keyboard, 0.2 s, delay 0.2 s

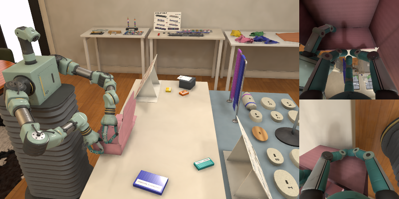R -302 927 1061, 39 92 0, -69 29 67, 3, tips 0 -8 145, 5 -1 142, -14 6 143. L -253 846 1055, -9 84 -53, 94 24 23, 9, tips 0 11 144, 9 -8 145, -13 -7 147. Base. Camera 942, -1 48 87, 100 2 0

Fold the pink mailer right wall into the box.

R> z5 L> f1 w1 k4 j1 z32 thumb 0 1 0 index 2 0 0
